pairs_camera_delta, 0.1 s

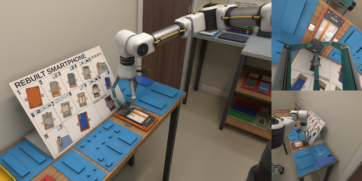R -38 61 948, -2 85 53, -59 42 -69, 42, tips 0 -25 198, 25 13 199, -26 13 199. Base. Camera 612, 1 -84 -54

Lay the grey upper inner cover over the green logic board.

position x=+0 y=+2 z=+2 rotation rx=-0.1 ry=-0.4 rz=+0.1 grip=-14 thumb thumb_x=+0 thumb_y=+5 thumb_z=-1 index index_x=-12 index_y=-5 index_z=-3 middle middle_x=+12 middle_y=-5 middle_z=-3 | base forward=+0 left=+0 turn_left=+0.0
